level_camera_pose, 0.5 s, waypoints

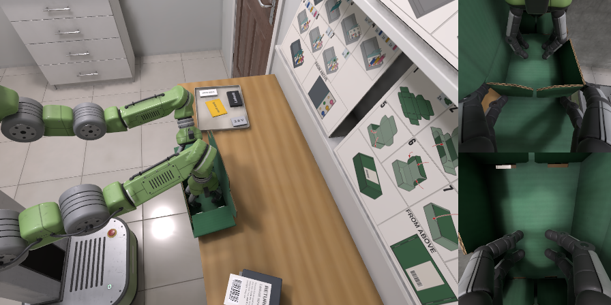R -52 844 417, 2 100 0, 95 -2 31, 34, tips 18 -25 147, 18 25 146, -18 25 147, -18 -25 146. L -90 828 532, 23 67 -71, -95 1 -31, 126, tips 19 72 144, 18 -72 145, -18 -56 150, -18 55 150. Base. Camera 862, 3 81 59, 100 -4 0
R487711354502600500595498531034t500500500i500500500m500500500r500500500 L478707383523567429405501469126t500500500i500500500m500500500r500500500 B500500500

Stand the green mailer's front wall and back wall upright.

R487713354502600500595498530034t499501500r500496502 L477707383521571432405500470117t499489507i500515507m500509501r500492501
